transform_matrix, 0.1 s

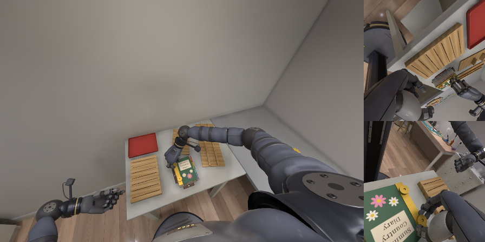R 420 -78 70, 0 -1 -100, -49 87 0, 17, tips 14 29 124, 24 60 125, 6 60 125, -10 40 61, -21 40 55. L 345 201 151, 0 -98 17, 0 17 98, 19, tips 15 -23 124, 15 -71 125, 7 -43 74, -10 -40 66, -21 -39 59. Base. Camera 125 -25 771, 64 -21 -74, -31 -95 0
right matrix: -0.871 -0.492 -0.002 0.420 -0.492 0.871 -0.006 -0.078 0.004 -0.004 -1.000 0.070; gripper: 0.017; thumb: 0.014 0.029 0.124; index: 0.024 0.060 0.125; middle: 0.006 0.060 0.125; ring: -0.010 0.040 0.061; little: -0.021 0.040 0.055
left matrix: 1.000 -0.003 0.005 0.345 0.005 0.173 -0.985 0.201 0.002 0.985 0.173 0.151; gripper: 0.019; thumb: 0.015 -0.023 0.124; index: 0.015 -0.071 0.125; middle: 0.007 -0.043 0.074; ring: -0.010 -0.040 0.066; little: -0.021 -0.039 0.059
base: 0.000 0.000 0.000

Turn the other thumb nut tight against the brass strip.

right matrix: -0.970 -0.241 -0.003 0.419 -0.241 0.970 -0.005 -0.078 0.004 -0.004 -1.000 0.070; gripper: 0.002; thumb: 0.018 0.050 0.116; index: 0.022 0.051 0.121; middle: 0.005 0.050 0.120; ring: -0.010 0.040 0.059; little: -0.021 0.040 0.053
left matrix: 1.000 -0.003 0.005 0.345 0.005 0.172 -0.985 0.201 0.002 0.985 0.172 0.152; little: -0.021 -0.039 0.060
